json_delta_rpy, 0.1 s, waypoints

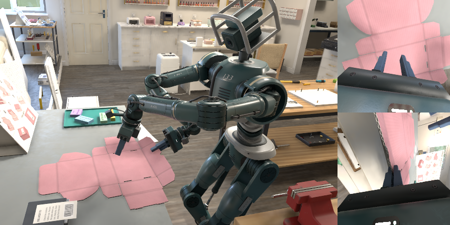R 400 -8 22, 90 7 -44, 44 4 90, 3. L 564 99 109, 31 -10 -95, -36 -93 -2, 36. Base. Camera 684 1080 688, -28 -88 -39, -96 28 5

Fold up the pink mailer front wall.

{"right": {"position": {"x": -6.7, "y": -3.1, "z": 12.5}, "rotation": {"roll": -1.0, "pitch": 17.6, "yaw": -1.0}, "grip": 0.01}, "left": {"position": {"x": 21.9, "y": 8.6, "z": -7.5}, "rotation": {"roll": -2.8, "pitch": -4.1, "yaw": -17.4}, "grip": 0.26}, "base": {"forward": 0.2, "left": 0.2, "turn_left": -0.1}}
